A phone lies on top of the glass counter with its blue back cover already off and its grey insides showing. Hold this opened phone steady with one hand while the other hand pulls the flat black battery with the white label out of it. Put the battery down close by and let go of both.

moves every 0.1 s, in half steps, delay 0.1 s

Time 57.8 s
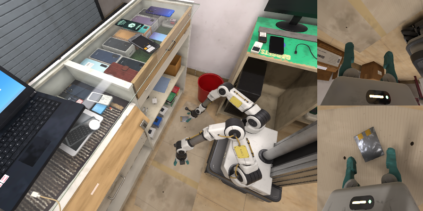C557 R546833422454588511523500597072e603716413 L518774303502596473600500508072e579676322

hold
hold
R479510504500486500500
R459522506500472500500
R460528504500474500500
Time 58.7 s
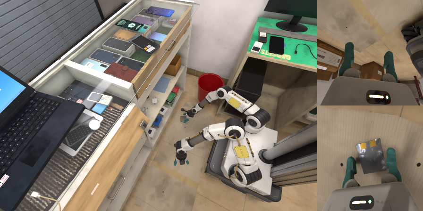C557 R539839423453588502506501600072e603726414 L518774303502596473600500508072e579676322

R500498500
hold
R500502500
R500504500
R500504500
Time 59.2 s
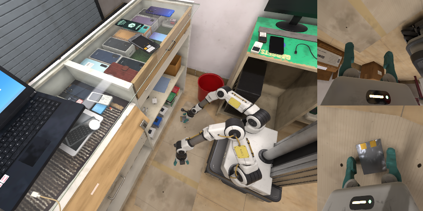C557 R539839423453588502506501600072e603726414 L518774303502596473600500508072e579676322

R500504500
R500504500
R500504500
R500504500
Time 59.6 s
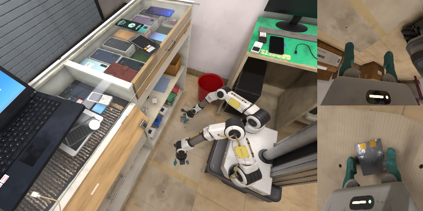C557 R538840423453588502506501600072e603727414 L518774303502596473600500508072e579676322

R500504500
R500506500
R500498500
hold
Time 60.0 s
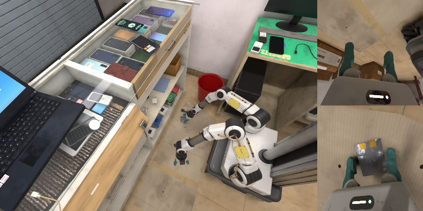C557 R538841423453588503506500600072e602728414 L518774303502596473600500508072e579676322

hold
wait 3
R500498500500500500486
hold
R500500500
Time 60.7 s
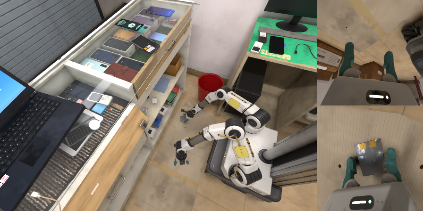C557 R538841423453588502506501600072e603728414 L518774303502596473600500508072e579676322

hold
hold
hold
hold
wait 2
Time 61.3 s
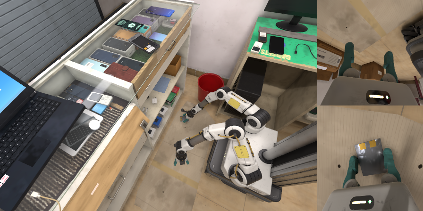C557 R539841423453588503506500600060e602728414 L518774303502596473600500508072e579676322

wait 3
R500498496
R500496496
R499490497
R498484499
R499480502
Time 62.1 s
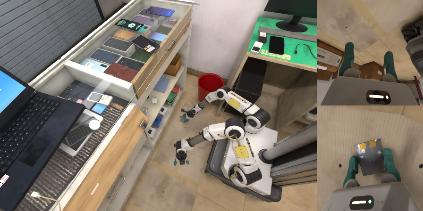C557 R539840423453588502506501600058e602727414 L518774303502596473600500508072e579676322

R500478500
R500482500
hold
R500496500
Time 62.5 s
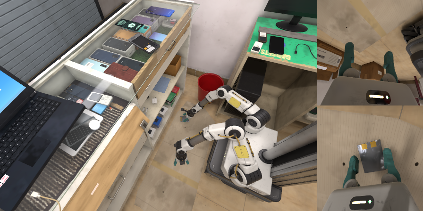C557 R538836423453588502506501600058e603723414 L518774303502596473600500508072e579676322

hold
R500498500500500500514
R500502500499500490500
R503504499500500477500
R503502499499500469500
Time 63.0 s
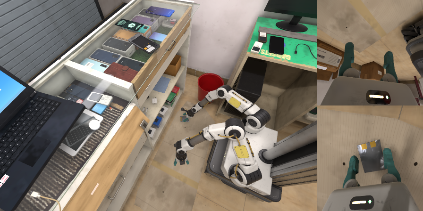C557 R539836423455589502506501600058e601723413 L518774303502596473600500508072e579676322

R502502501500500468500
R502502501500500465500
R502502501500500465500
R503502499499500467500
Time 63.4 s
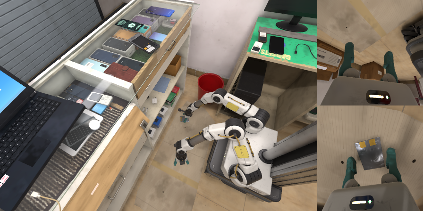C557 R539837423477597501506501600072e591722403 L518774303502596473600500508072e579676322

R503502499500500468500
R501506498500500477500
R500512500501500487500
R500512500
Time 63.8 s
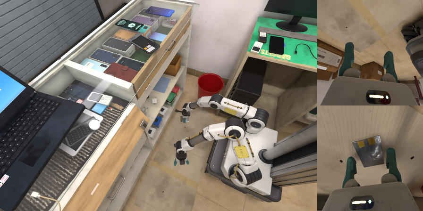C557 R539838423498600500506500600072e585728396 L518774303502596473600500508072e579676322

hold
hold
hold
hold
R500502500
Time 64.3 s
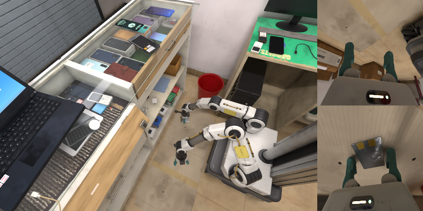C557 R539840423500600500506500600072e585731395 L518774303502596473600500508072e579676322

R500504500
R500506500
R500504500
R500506500
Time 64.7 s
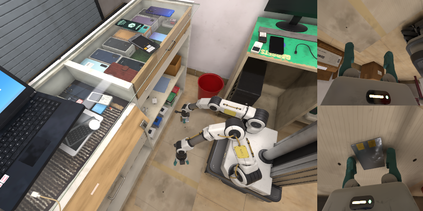C557 R539841423500600500506500600072e585732395 L518774303502596473600500508072e579676322

R500506500
R500498500
hold
hold
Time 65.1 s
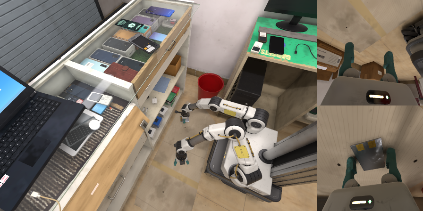C557 R539842423500600500506500600072e585733395 L518774303502596473600500508072e579676322

hold
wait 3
R500500500499500502483
hold
hold
